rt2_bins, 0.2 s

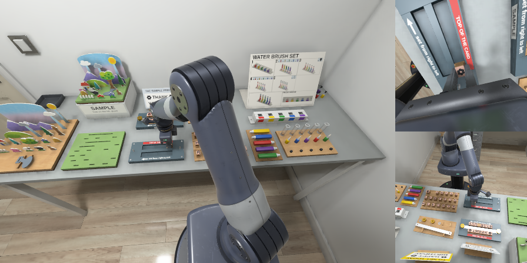R 463 252 42, 0 0 -100, 100 0 0, 19. Base. Camera 17 149 685, 62 -5 -78, -7 -100 0

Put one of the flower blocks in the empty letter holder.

0 128 127 125 128 128 128 255 128 128 128
